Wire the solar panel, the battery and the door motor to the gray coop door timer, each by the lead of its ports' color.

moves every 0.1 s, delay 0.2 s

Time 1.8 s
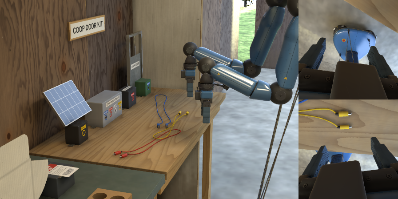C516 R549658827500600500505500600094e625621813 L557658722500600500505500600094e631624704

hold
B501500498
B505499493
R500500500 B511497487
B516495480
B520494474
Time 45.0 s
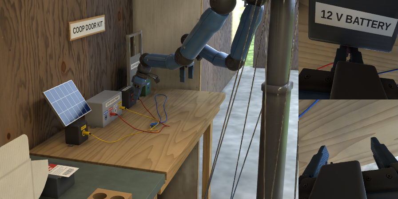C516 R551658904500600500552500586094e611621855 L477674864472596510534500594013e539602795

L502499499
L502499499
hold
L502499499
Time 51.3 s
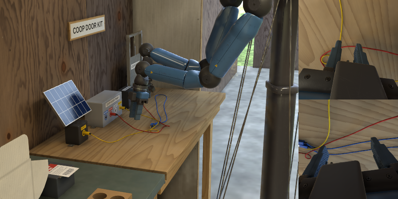C516 R494658822500600500493500600094e570621817 L482668759485599492431496573030e562612728

L525509518507474494500
L527514520506475494500
L525515519505480495500
L520513515503486497500
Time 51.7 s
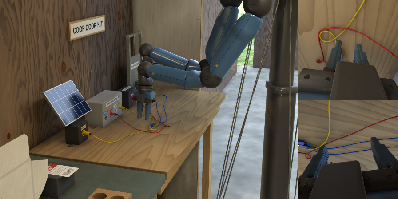C516 R494658822500600500493500600094e570621817 L493672767497600497408498540030e564613729

L512508509502493499500
hold
L500500500
hold
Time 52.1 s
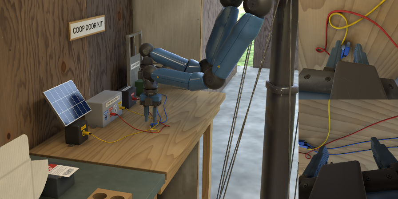C516 R494658822500600500493500600094e570621817 L498676771500600500404500527030e567614730

L499501499500500499487
L498504497500501499500
L497507496500502500500
L497511497
L498513498
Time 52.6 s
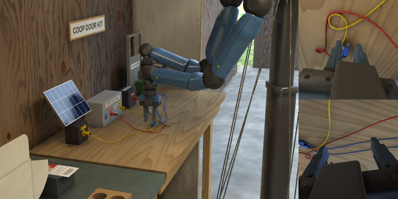C516 R494658822500600500493500600094e570621817 L498677770501600500404501528019e566614729

L500513500
L501511502
L501506502
hold
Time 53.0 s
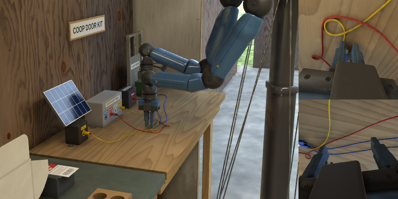C516 R494658822500600500493500600094e570621817 L497683770500600500404500529017e565613730

hold
L501500500500500500483
hold
hold
hold
